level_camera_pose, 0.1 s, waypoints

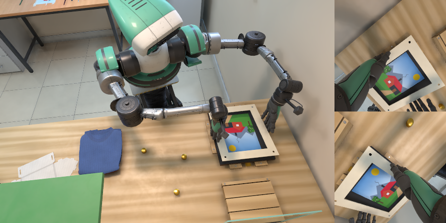R 241 828 462, 80 58 15, -59 81 2, 30, tips 55 104 74, 27 144 97, 4 154 101, -17 144 99, -40 123 86. L 349 826 485, -80 58 -16, -59 -81 2, 31, tips 56 -104 74, 27 -145 95, 4 -154 101, -18 -146 96, -40 -122 87. Base. Camera 922, -5 82 57, 100 6 0
R560707365580558515441581502030t500500500i500500500m500500500r500500500l500500500 L587706371420558484441419502031t500500500i500500500m500500500r500500500l500500500 B500500500

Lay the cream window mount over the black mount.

R561707366581557515442581502028i499497503r500497503l500501499 L586707371419557484442418503027t501501501i501504504m500502501r500505505l500498497 B500501500
